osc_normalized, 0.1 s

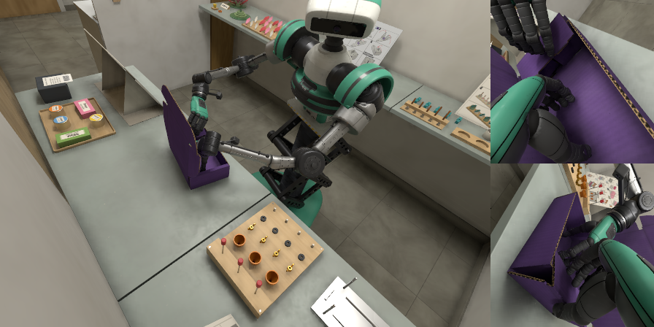R 552 -107 889, 57 16 -80, -5 99 16, 38, tips 17 9 125, 20 69 128, 4 55 124, -12 52 122, -27 55 109. L 576 24 837, 13 -1 -99, -4 100 -1, 68, tips 14 -4 124, 20 -87 125, 4 -87 125, -13 -88 122, -27 -88 110. Base. Camera 779 671 1574, -37 -57 -73, -89 45 11

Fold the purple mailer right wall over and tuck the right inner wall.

[0.000, 0.007, 0.030, 0.078, 0.019, 0.009, 0.50, -0.001, -0.014, 0.000, 0.002, 0.006, 0.004, 0.000, 0.006, -0.001, 0.000, 0.000, 0.000, 0.000, 0.000, 0.000, 0.000, 0.000, 0.000, 0.000, 0.000, 0.000, -0.10, 0.000, 0.000, 0.000, 0.000, 0.000, 0.000, 0.000, 0.000, 0.000, 0.000, 0.000, 0.000, 0.000, 0.000, 0.000, 0.000, 0.000, 0.000]
